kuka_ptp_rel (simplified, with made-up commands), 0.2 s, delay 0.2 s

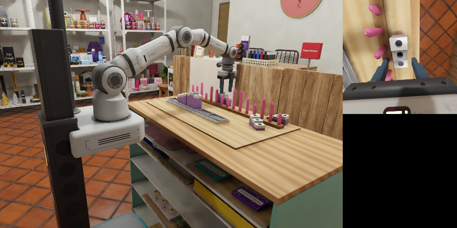R joints -4 61 47 0 71 98, 790 53 102, 0 0 -100, 100 -7 0, 56. Torso joints 536. Base. Camera -263 -933 409, 53 79 -31, 83 -55 1

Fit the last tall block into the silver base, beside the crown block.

PTP_REL {A1 0.01, A2 1.35, A3 0.27, A4 0.00, A5 -1.60, A6 -0.02}
